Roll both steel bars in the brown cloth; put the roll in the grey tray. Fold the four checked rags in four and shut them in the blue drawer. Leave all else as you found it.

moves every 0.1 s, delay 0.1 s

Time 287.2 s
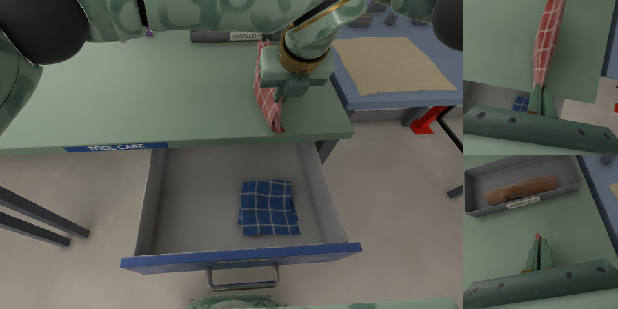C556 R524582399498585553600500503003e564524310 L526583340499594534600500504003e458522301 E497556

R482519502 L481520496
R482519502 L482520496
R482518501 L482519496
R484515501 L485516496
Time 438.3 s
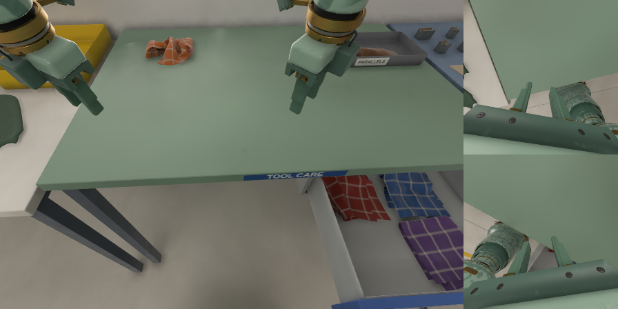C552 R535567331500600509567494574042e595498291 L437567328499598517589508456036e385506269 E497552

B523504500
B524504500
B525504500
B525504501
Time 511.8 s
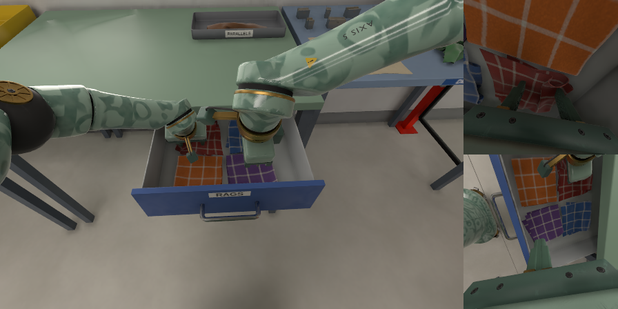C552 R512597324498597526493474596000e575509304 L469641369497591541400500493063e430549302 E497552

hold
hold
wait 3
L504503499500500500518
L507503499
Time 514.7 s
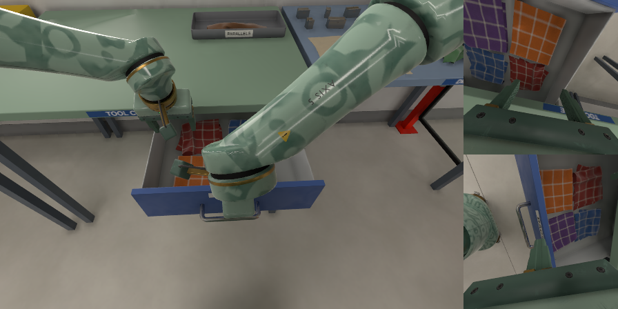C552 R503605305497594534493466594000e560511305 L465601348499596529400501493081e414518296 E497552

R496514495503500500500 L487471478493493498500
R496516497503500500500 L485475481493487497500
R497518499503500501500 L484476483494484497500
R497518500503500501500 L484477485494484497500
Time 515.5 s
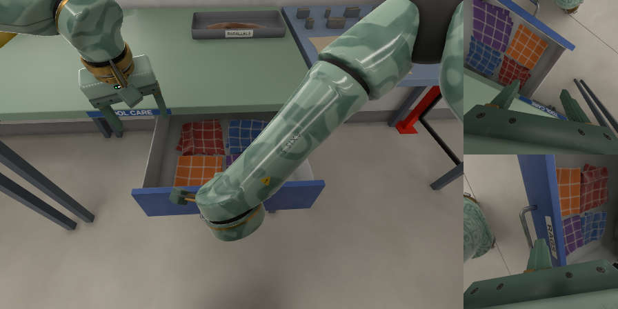C552 R501617304497591541494459591000e550520307 L455583335500599513407504465081e401507284 E497552

hold
hold
R500499501
R500500504
R499500507
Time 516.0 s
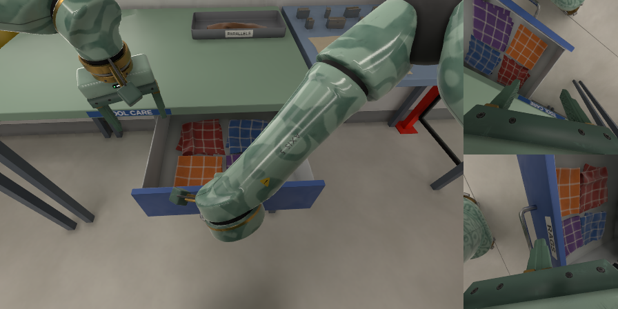C552 R501617305497591541493459591000e550520307 L455582335500599513407504463081e400507284 E497552

R499500508
R499500508
R500500509501500500500
R500500510
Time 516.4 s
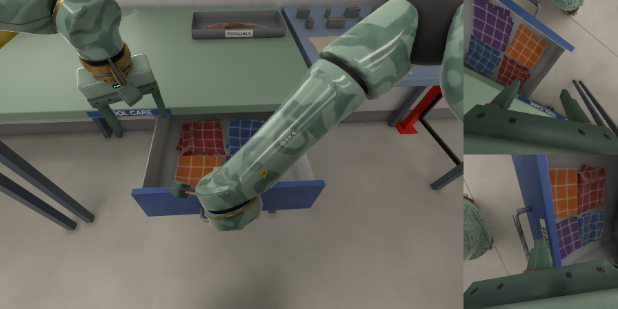C552 R500617308497591541493459591000e551521308 L455582335500599513407504463081e400507284 E497552

R499499512502500500500
R499499515
R499500518503500501500
R499500518503500501500
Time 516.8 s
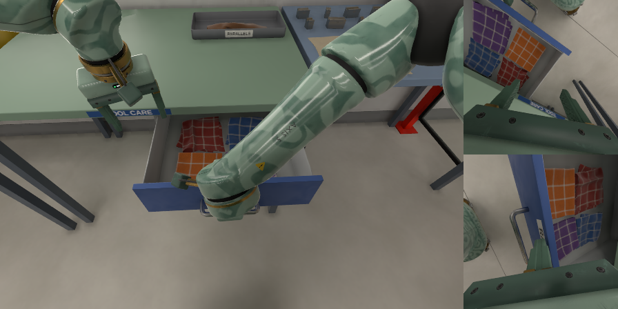C552 R500618314497590543494457590000e552521308 L455582335500599513407504463081e400507284 E497552

R499500518503499500500
R499500518503499500500
R498500518503500500500
R498500517503500500500
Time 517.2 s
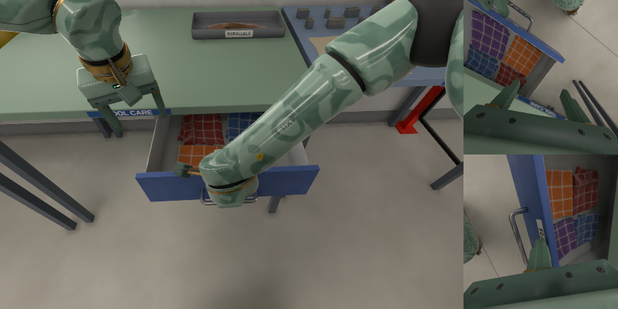C552 R499618321496588547493453588000e553521308 L455582335500599513407504463081e400507284 E497552

R498500517503500500500e499499500
R499499517e500499500
R499499517502500501500e500501500
R499499518503500501500
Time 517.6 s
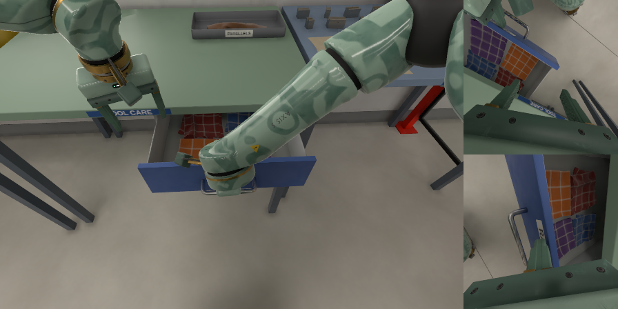C552 R499618328497587549494451587000e553521308 L455582335500599513407504463081e400506284 E497552

R499499518503500500500
R499499517503500500500
R498499517503500500500
R498499517503500500500
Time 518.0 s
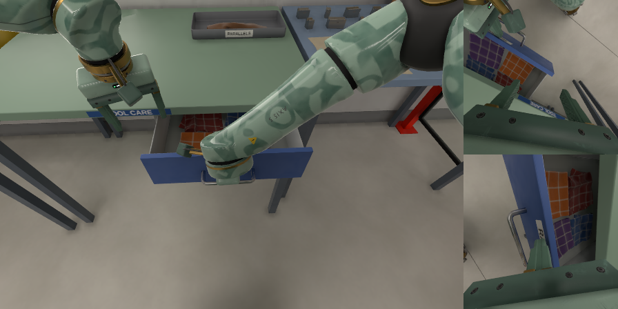C552 R499618336496585552494448585000e553523308 L455582335500599513407504463081e400507284 E497552

R498499518503499500500
R499500517503499500500
R499500517503500500500
R498500516503500500500
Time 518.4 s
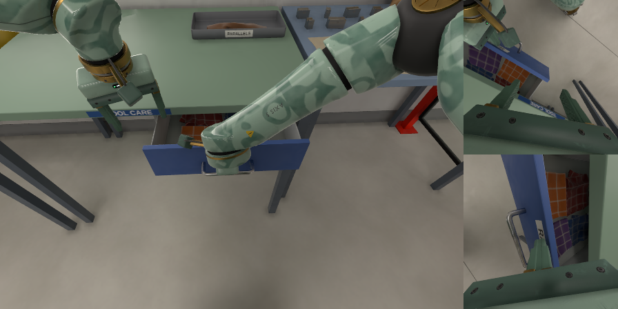C552 R498618343496583556494444583000e553524309 L455582335499599513407504463081e400507284 E497552

R498500516503500501500
R498499515
R499499516502500500500
R499499516503500500500
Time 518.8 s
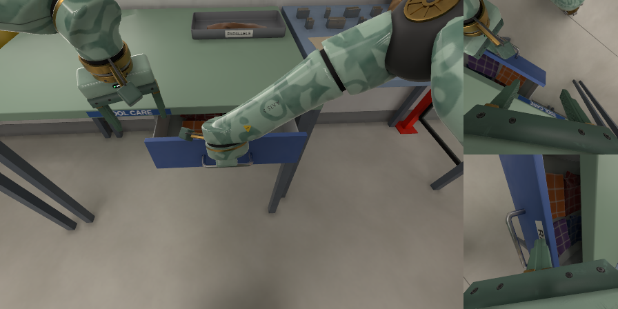C552 R497618350496581558495442581000e553526309 L455582335499599513407504463081e400507284 E497552

R499499516503500500500
R499499516502500500500
R498500516502500500500
R498500516503500500500
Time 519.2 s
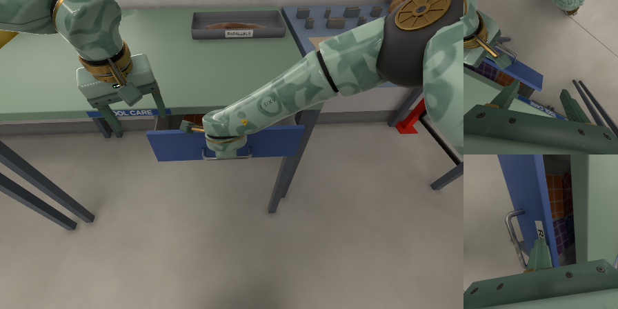C552 R497618357496580560495439579000e552528309 L455582335499599513407504463081e400507284 E497552

R499500515503499500500
R499499515503499500500
R499499514
R499499512502500501500
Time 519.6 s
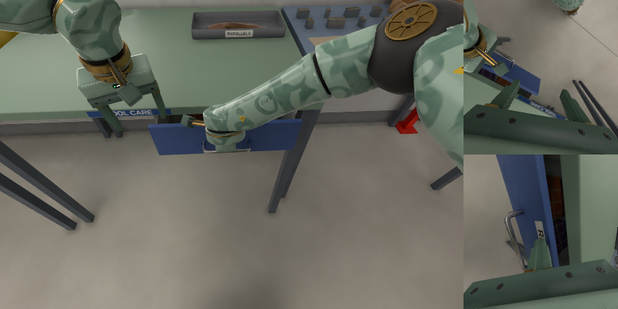C552 R497618364496577563494436577000e551531309 L454582335499599513407504463081e400507284 E497552

R499499510
R499499509502500500500
R499500509
R499500509502500500500
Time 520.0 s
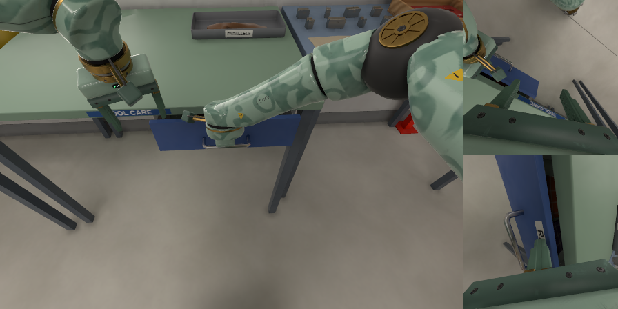C552 R496619368495576565495435576000e551533310 L454582335499599513407504463081e400507284 E497552

R499500509
R499500507
R499500505501500500500
hold
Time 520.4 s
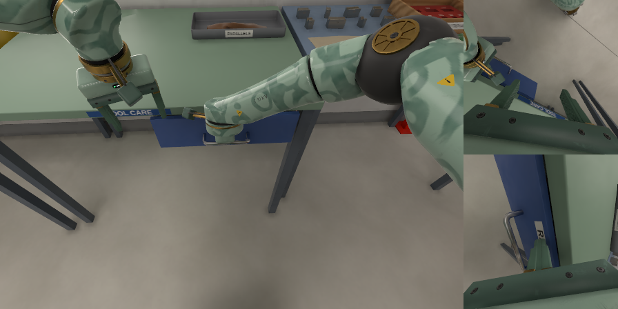C552 R496619371495575566495434575000e550534309 L454582335499599513407504463081e400507284 E497552

hold
hold
R499499502
R499499504
R499499505
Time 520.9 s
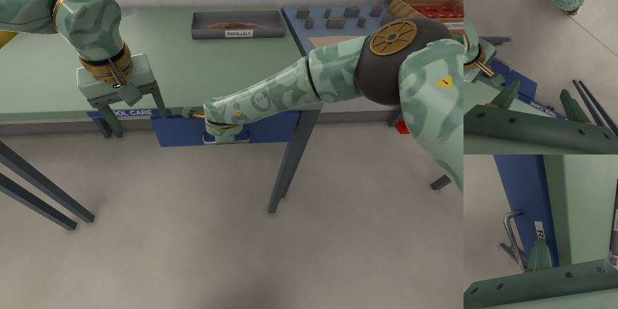C552 R496619372496575566495433574000e549535309 L454582335499599513407504463081e400507284 E497552

R499499505
R499499505
R499499506
R499499506
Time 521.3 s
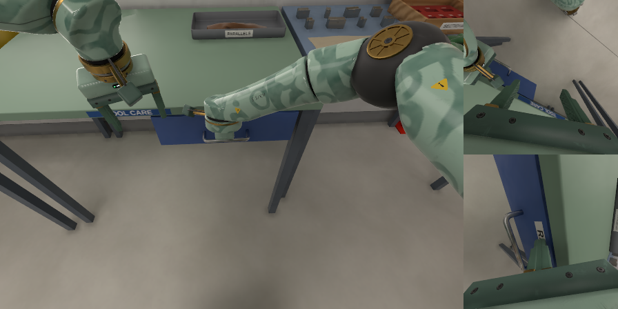C552 R496619374496575566495433574000e549536309 L454582335499599513407504463081e400507284 E497552

R499499505
hold
hold
R499499502
R499499503
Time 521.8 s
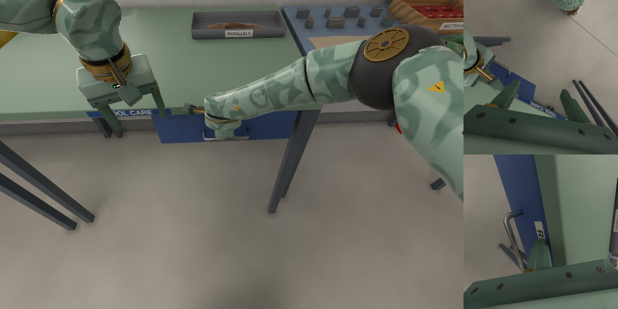C552 R496619376496575566495434575000e549536309 L454582335499599513407504463081e400507284 E497552

R499499504
R499499505
hold
hold
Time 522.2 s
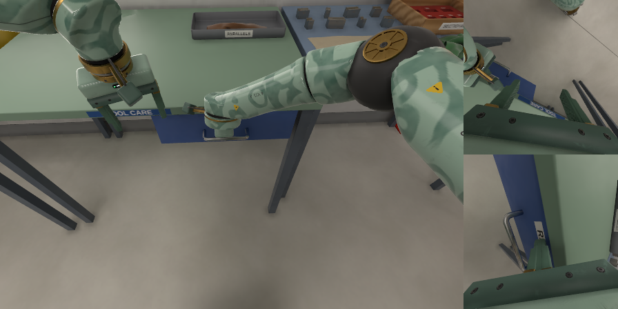C552 R496619376496575566495434575000e548537310 L454582335499599513407504463081e400507284 E497552

R501495497500499500500
R504490488499499500500
R506489480498499500500
R506488478498500500500e509479499
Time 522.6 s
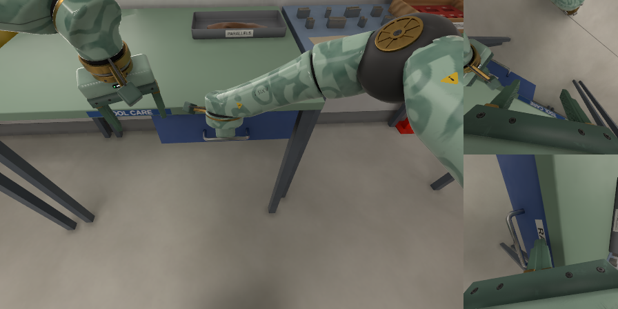C552 R497616372495576565494435576000e550534309 L455583335500599513407504463081e401507284 E497552

R506488479497500500500e507480499
R505489480497500500500
R503493487
R502497495
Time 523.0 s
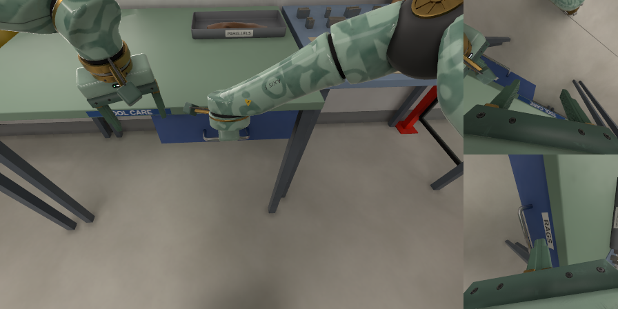C552 R499611364495578562494437578000e554525309 L455582335500599513407504463081e400507284 E497552

hold
hold
R506493494497500499540
R514486487494500499540
